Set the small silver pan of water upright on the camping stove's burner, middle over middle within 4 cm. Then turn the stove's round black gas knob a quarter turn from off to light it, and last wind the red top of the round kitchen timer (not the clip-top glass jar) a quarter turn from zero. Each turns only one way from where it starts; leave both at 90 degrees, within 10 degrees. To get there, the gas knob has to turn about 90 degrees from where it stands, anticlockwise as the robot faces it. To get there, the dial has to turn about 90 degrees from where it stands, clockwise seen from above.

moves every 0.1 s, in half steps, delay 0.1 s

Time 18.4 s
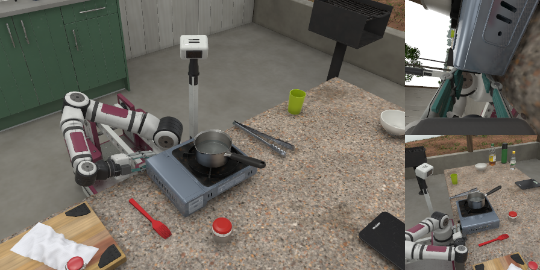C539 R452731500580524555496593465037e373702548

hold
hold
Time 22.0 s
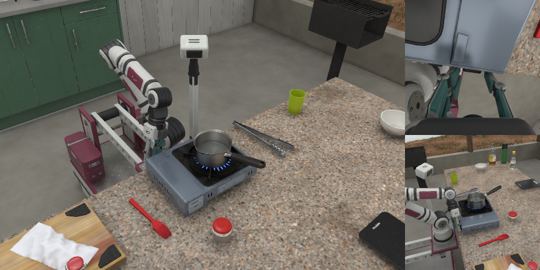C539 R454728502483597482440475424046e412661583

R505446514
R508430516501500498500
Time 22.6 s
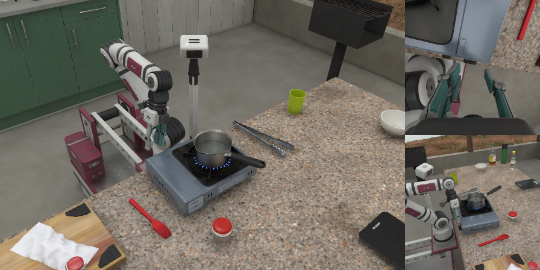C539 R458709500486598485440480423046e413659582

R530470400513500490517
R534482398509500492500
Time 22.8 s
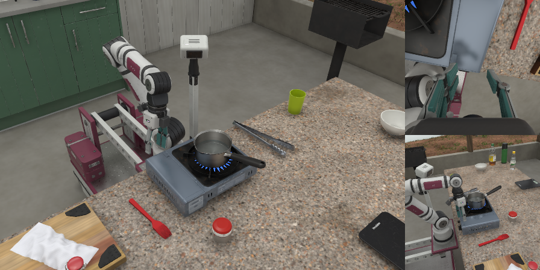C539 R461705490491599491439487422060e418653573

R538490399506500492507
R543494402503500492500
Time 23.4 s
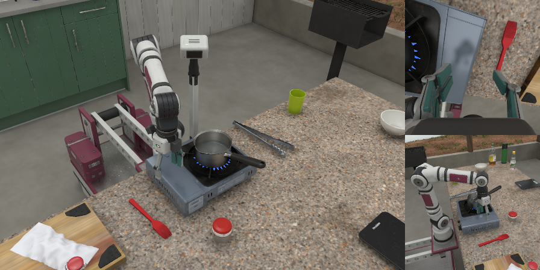C539 R476704459497600498438497421081e450639547

R571504418
R576504425
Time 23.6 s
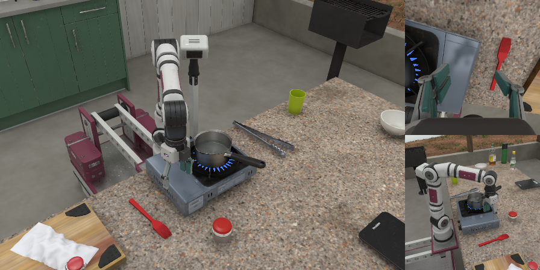C539 R485705448498600498438497421085e477639536

R581508426497500498500
R584508431
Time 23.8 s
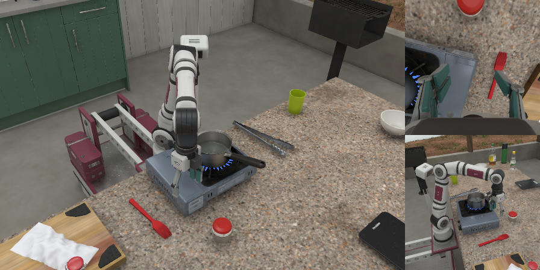C539 R494706439498600498438497421085e489642529

R586510435498500499503
R586512442501500498500e571546436
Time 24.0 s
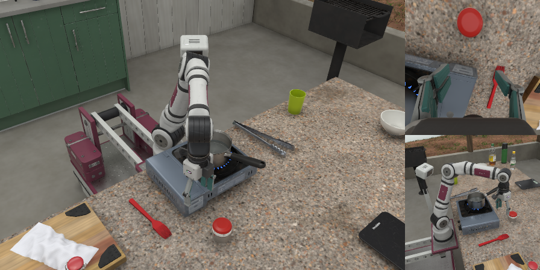C539 R503707432498600498438497421088e497647522

R585516443502498497500e564550435
R564520455
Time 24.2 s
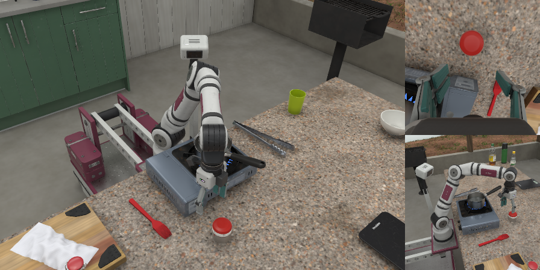C539 R510709428499600499438498421088e501650518

R541522468500500497500
R519512484500500497500
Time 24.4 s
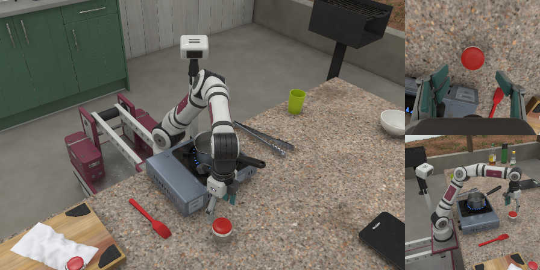C539 R518712422499600500439499421088e508656510

hold
hold
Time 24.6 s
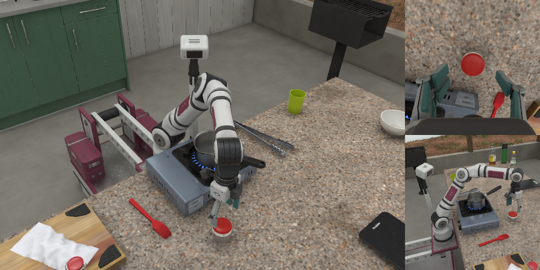C539 R518713422500600500439500421088e508656509

hold
hold
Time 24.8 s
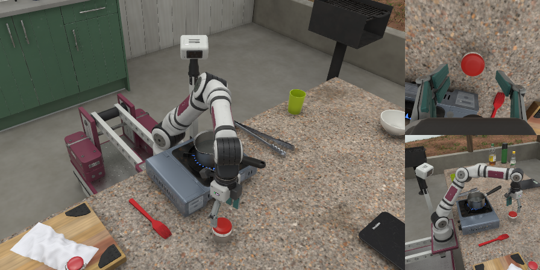C539 R518713422500600500439500421088e508656509

hold
R496496502
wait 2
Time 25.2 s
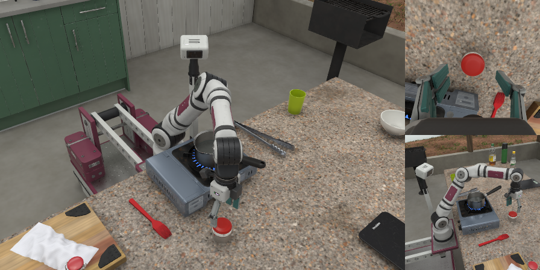C539 R518713422500600500439500421088e508656509

hold
R498516499
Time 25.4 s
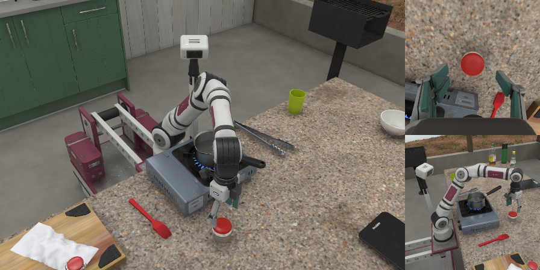C539 R518713422500600500439500421088e508656509

R498536499500500500495
R498548499
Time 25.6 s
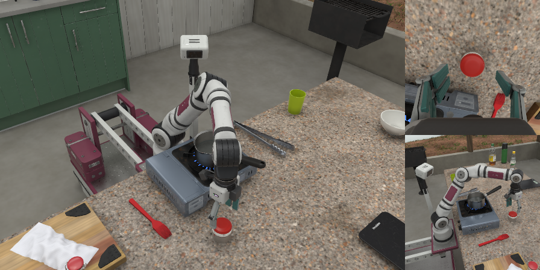C539 R518716421500600500439500421088e508656509

R500550500500500500493
R500542500
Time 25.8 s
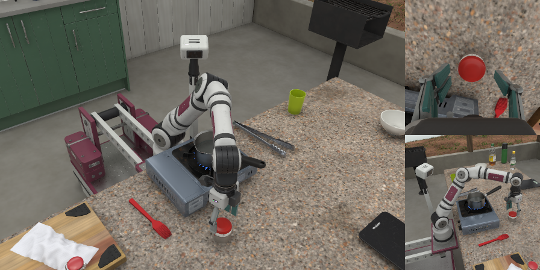C539 R518722421500600500439500421081e509657509

R499532502
R499514502
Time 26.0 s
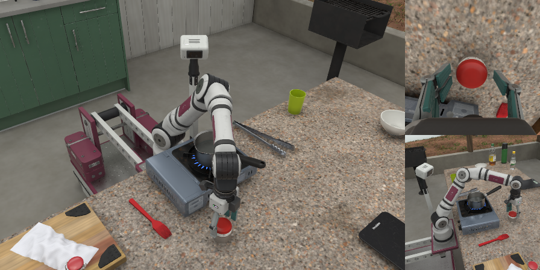C539 R518726421500600500439500421080e509657509

R499502502
hold
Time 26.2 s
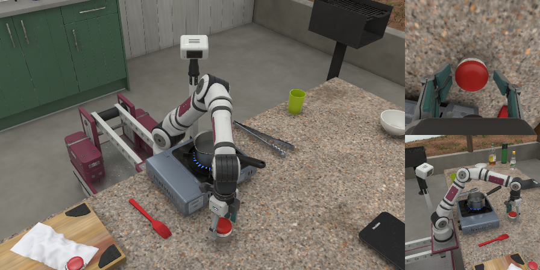C539 R518728421500600500439500421080e510658509

R499496502500500500460
R499496502500500500460
R499496502500500500460
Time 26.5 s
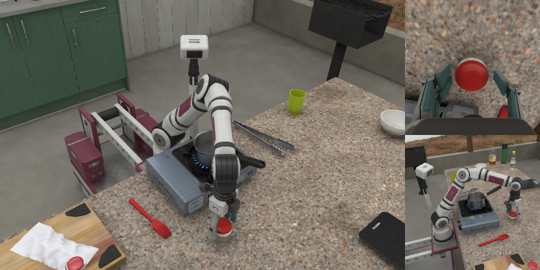C539 R518728421500600500439500421080e510657509

R499496502500500500460
R499496502500500500490
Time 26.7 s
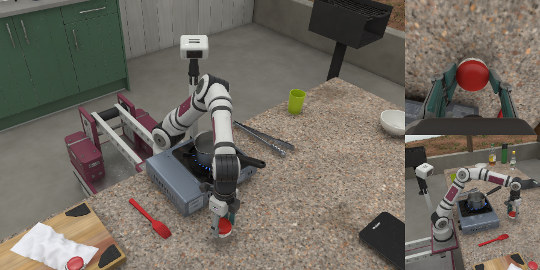C539 R518728421500600500439500421060e510657509

R499496502500500500490
R499496502500500500490
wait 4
R500504500
R500512500500504500500
R500514500500524500500e516510499
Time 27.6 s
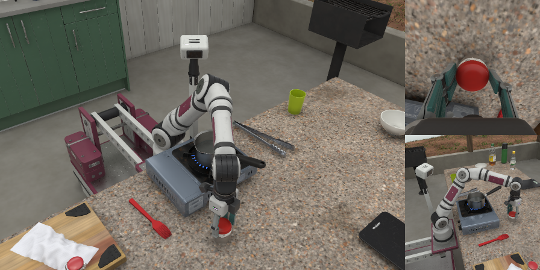C539 R518728421500600500439500421060e510658509

R500514500500548500500e523514500
R500514500501572498500e527518500
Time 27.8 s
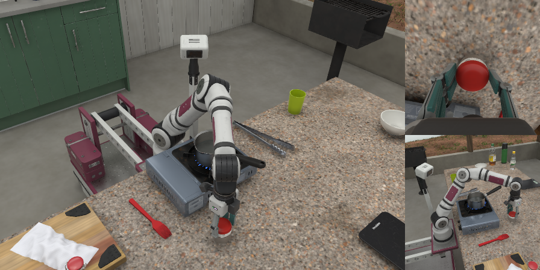C539 R518728421500600500434500425060e511658509

R500514500503590500500
R499514502503600500500
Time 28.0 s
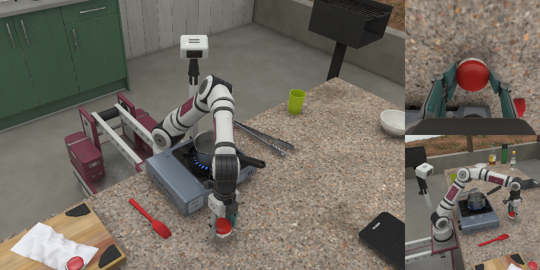C539 R518728421500600500417500444060e513659509

R499514502503604500500
R499514502501606498500e538526499
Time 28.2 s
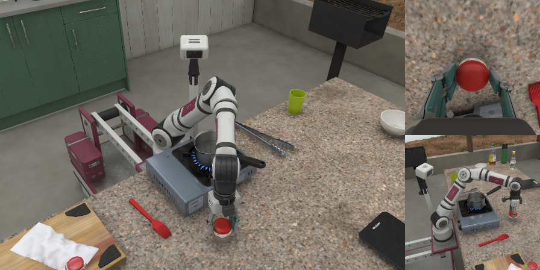C539 R518728421500600500403500478060e516661509

R499514502501604498500
R500514500503594500500
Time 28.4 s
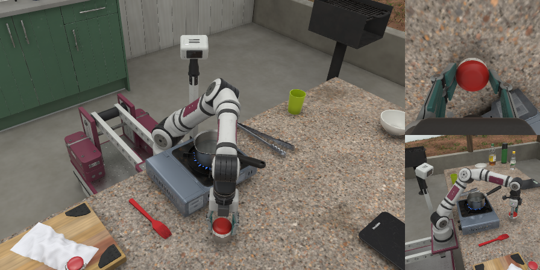C539 R518728421500600500401500517060e519663509

R500514500503578500500
R500514500500546500500
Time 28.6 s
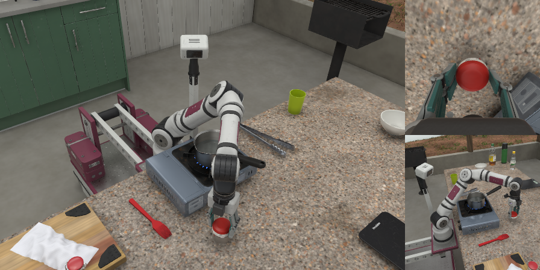C539 R518728421501600500417500556060e523666509

hold
hold
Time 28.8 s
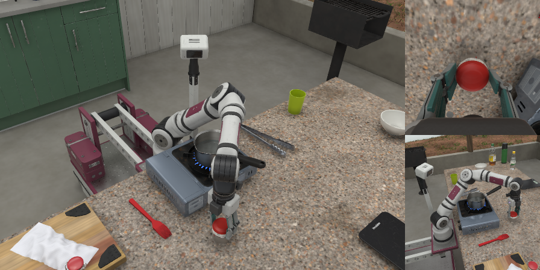C539 R518728421500600500424500565060e523667509

hold
R500504500
R500496500500500500525
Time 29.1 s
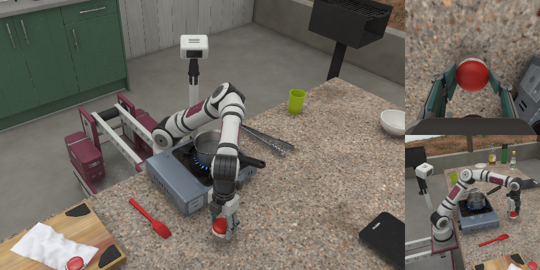C539 R518728421500600500425500566060e523667509

hold
hold
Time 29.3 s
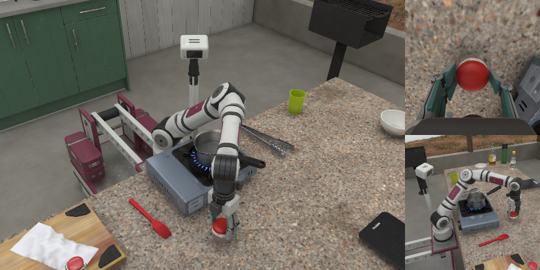C539 R518728421500600500425500566075e523667509

hold
R499492502
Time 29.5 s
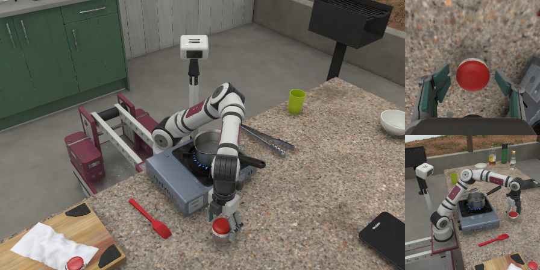C539 R518728421500600500425500566085e523667509

R499474502e501502498
R498456503
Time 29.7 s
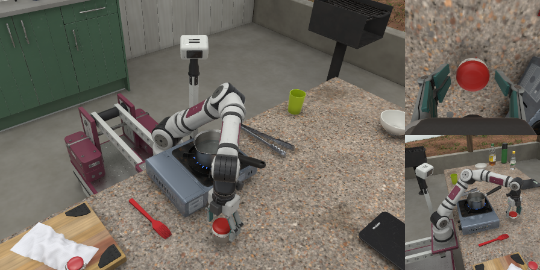C539 R518727421500600500425500566085e523667509

R496436505494500498500
R494424508486502495500
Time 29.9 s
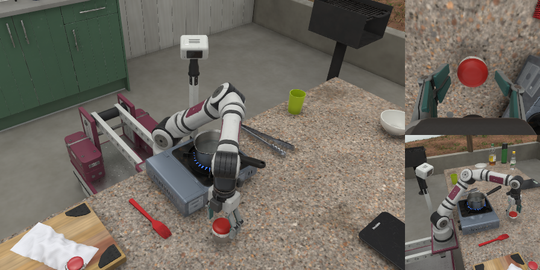C539 R518724421500600500425500566085e523666509

R495426514479502492500
R492438517476500489500
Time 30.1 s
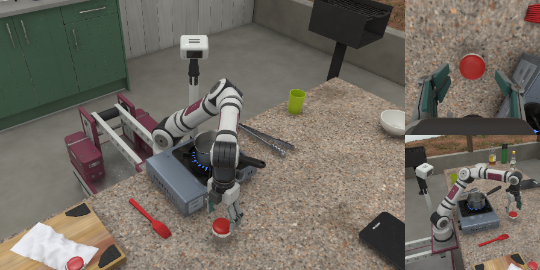C539 R518716422502600496425504566085e520663512

R491448518474500488500
R491456516477500490500e480468563
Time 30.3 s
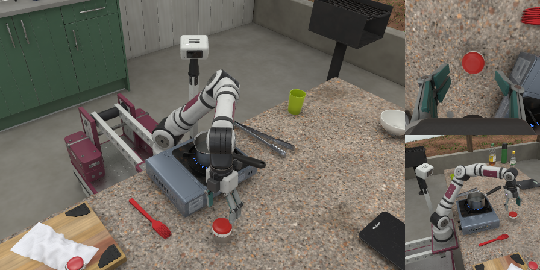C539 R517709424506599486426514566085e518658520

R493464512482500494500
R497476508488500496500
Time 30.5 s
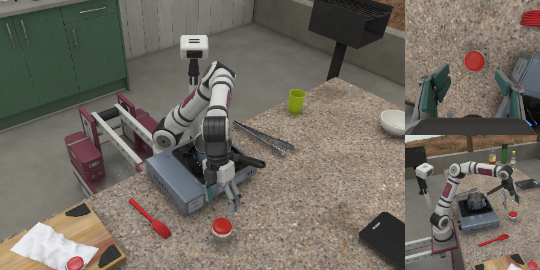C539 R516704425510597477426522564085e515654527

R496486505492500497500
hold
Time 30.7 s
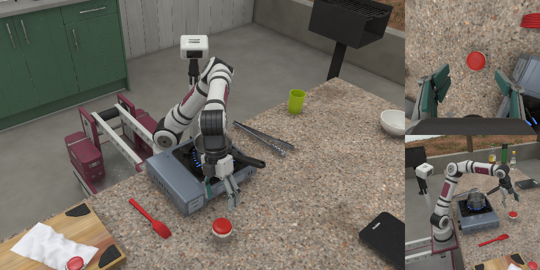C539 R516702426511595473427527563085e514652530

R499496502
hold
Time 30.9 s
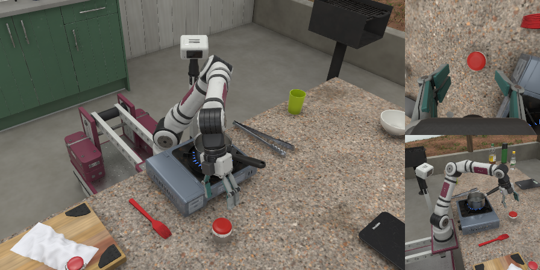C539 R516702426512595471427528562085e513651531

hold
hold
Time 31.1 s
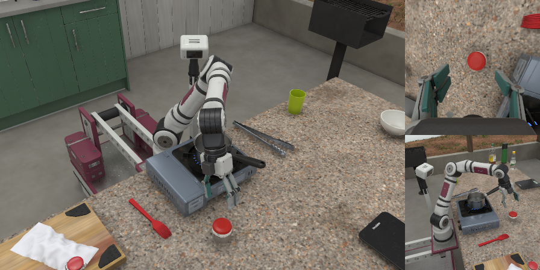C539 R516702426512595471427528562085e513651531

hold
hold
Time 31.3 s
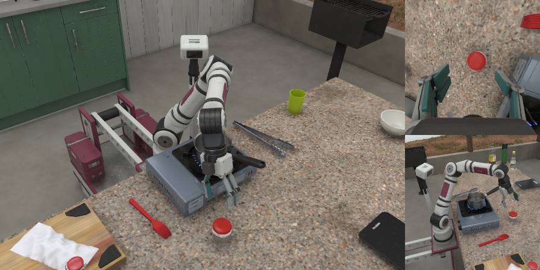C539 R516702426512595471427528562085e513651531

hold
hold
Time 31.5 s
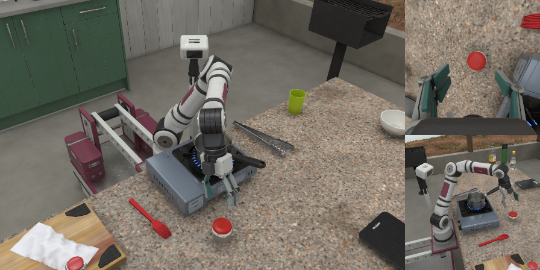C539 R516702426512595471427528562085e513652531

hold
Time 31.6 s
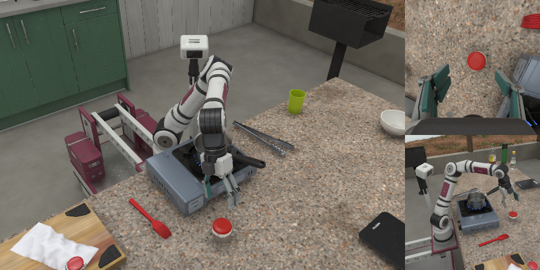C539 R516702426512595471427528562085e513652531

hold
hold
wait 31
done
